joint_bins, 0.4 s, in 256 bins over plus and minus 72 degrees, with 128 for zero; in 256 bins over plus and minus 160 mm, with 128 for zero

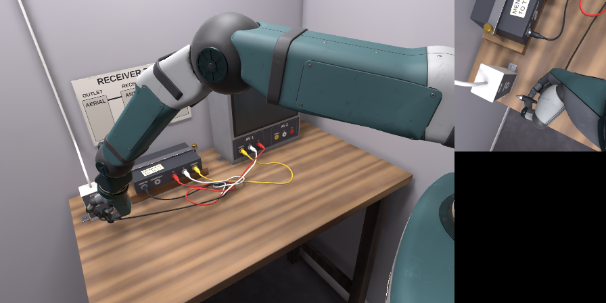R joints -9 72 62 21 141, 796 124 55, 70 49 -53, -23 -54 -81, 1, tips 18 35 106, 19 56 108, 6 45 62. Torso joints 717. Camera 151 368 568, 54 -66 -52, -80 -59 -8

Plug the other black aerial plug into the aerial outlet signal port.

130 135 116 133 128 0 128 126 129 128 129 129 128 128 128 128
